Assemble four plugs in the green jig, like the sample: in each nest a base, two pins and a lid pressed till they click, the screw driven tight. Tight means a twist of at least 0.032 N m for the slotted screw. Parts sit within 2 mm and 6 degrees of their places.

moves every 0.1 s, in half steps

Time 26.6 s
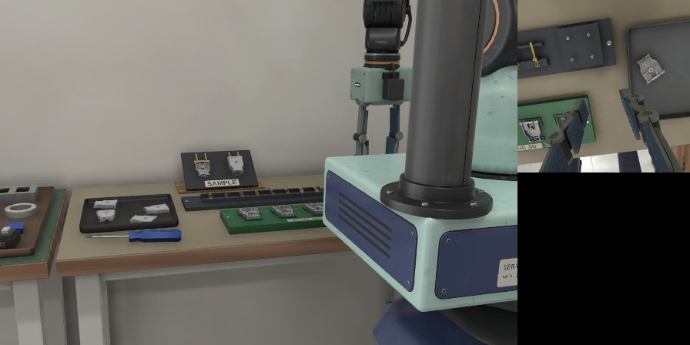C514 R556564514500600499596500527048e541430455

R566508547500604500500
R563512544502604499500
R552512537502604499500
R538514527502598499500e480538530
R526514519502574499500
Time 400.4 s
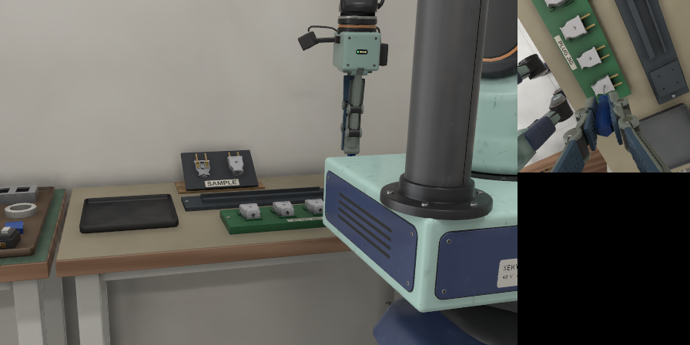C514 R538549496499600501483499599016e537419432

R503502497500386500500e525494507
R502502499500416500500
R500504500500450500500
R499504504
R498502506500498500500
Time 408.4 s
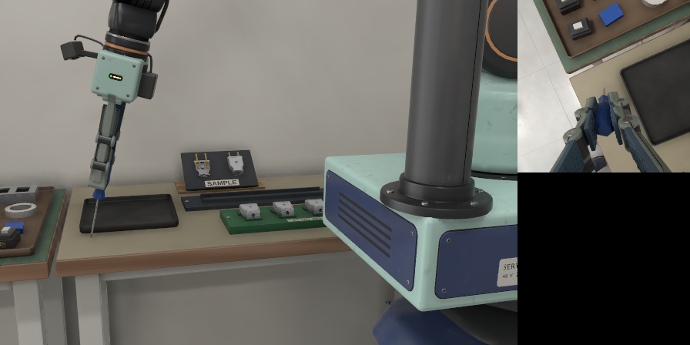C514 R440555461475597498491500600016e504433414

hold
hold
R498508501
R498514501
R500512500
R506508500
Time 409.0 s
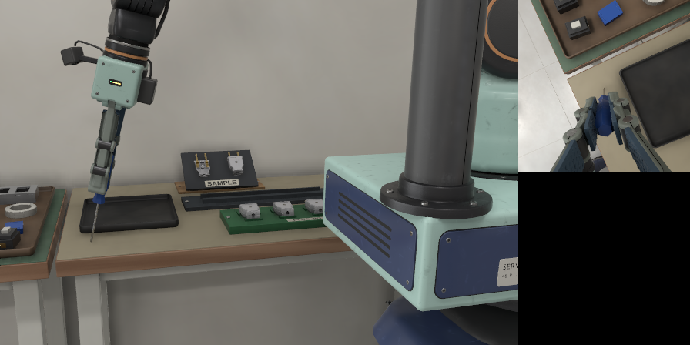C514 R439557462475597498492500600016e503433414

R516510500500500492500
R526514503501500482500
R529520501502500476500
R532526502503500474500e465530474
R534532503503500474500
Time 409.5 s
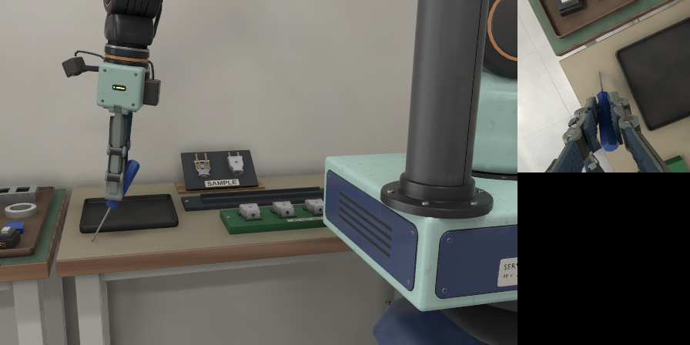C514 R446560462489599499492500600017e499437411

R532538502502500478500
R529542501502500486500
R527542501
R522540502504500499500
R518536501509500498500
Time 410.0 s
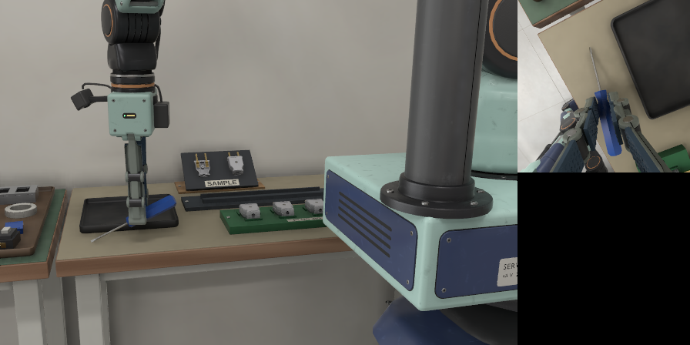C514 R453571463499600501491499600017e494442411

R511530499513500499500
R507526498517500498500
R504518499515500500500
R502512499511500499500
hold
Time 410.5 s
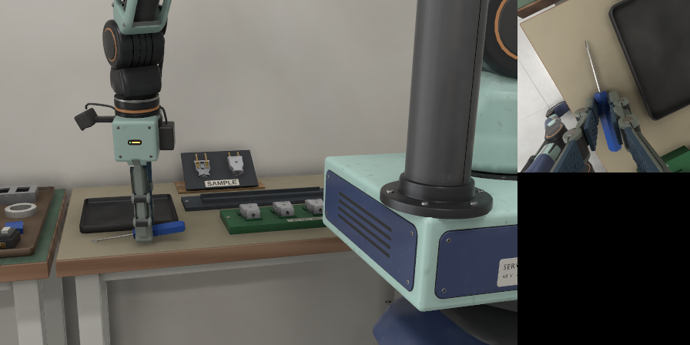C514 R455577462499599513492487599016e492444405

hold
hold
R499502502500500500514
hold
hold
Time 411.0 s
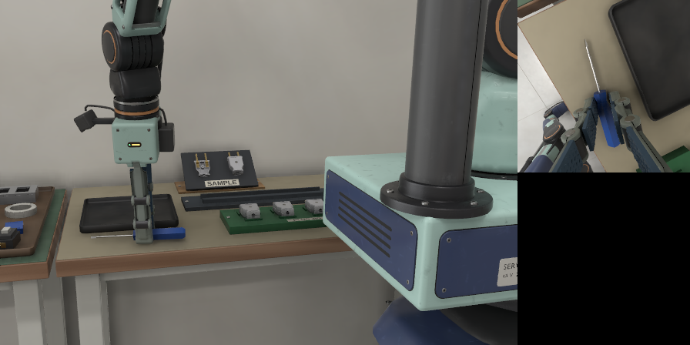C514 R455577463499599514492486599024e492445404

hold
hold
hold
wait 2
R501494498
R501486498
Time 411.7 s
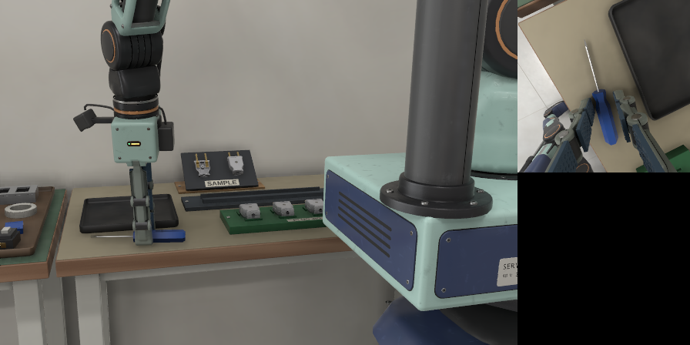C514 R455576462499599514492486599030e492444404

R501472496e512486487
R502456492e520478478
R504442485e530468473
R506432477e537460468
R505428472e542460468
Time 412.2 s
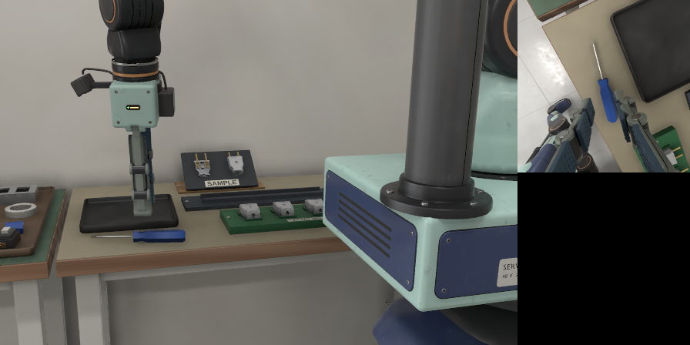C514 R456562458499599514492486599030e498437398

R505434474500500500500e541464471
R505450481
R504466486
R502480492
hold
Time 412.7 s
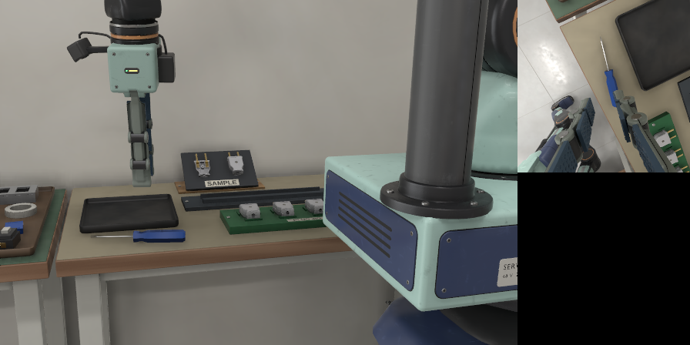C514 R457551454499599514492486599030e506430393

hold
hold
hold
hold
hold
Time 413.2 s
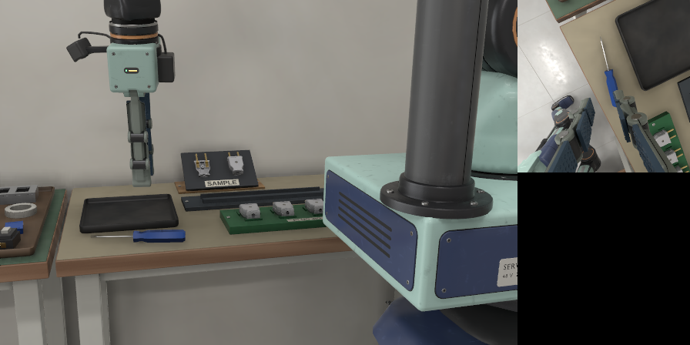C514 R457551454499599514492486599030e506430393

hold
hold
hold
hold
hold
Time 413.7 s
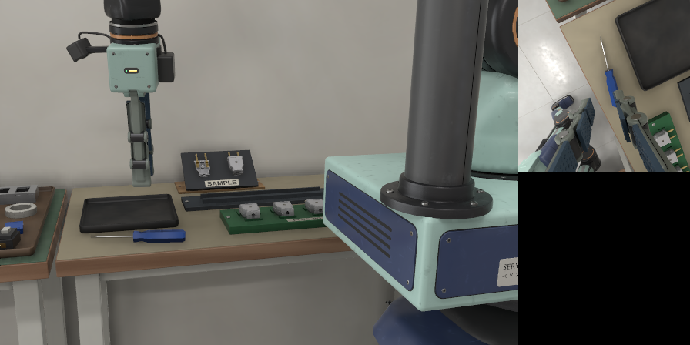C514 R457551454499599514492486599030e506430393

done
